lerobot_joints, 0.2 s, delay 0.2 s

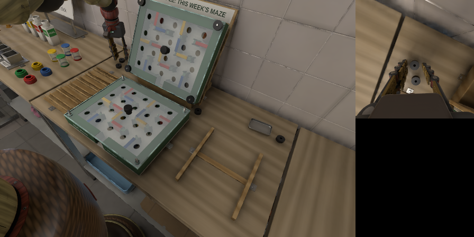R joints -38 71 12 32 0 59 4, 707 536 902, 7 5 -100, 56 -83 0, 44. Torso joints 335. Base. Camera 220 -294 1453, 51 41 -76, 67 -74 5
{"j1.pos": -38.4, "j2.pos": 70.9, "j3.pos": 12.4, "j4.pos": 32.1, "j5.pos": -0.3, "j6.pos": 59.0, "j7.pos": 4.3, "grip.pos": 34, "t1.pos": 335.4, "forward.pos": 0.0, "left.pos": 0.0, "turn_left.pos": 0.0}

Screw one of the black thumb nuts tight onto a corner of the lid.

{"j1.pos": -38.5, "j2.pos": 72.9, "j3.pos": 11.9, "j4.pos": 30.8, "j5.pos": -0.3, "j6.pos": 58.6, "j7.pos": 4.4, "grip.pos": 34, "t1.pos": 335.5, "forward.pos": 0.0, "left.pos": 0.0, "turn_left.pos": 0.0}
